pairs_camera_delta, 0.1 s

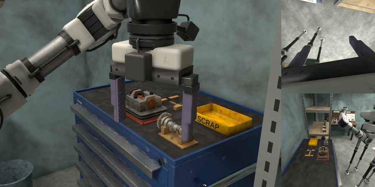R 16 44 442, 1 95 32, 84 17 -52, 110. Base. Camera 1357, -1 -95 -32

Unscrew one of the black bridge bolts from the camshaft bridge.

position x=-1 y=-2 z=+15 rotation rx=+0.0 ry=+1.4 rz=+0.5 grip=-40 | base forward=+0 left=+0 turn_left=+0.0
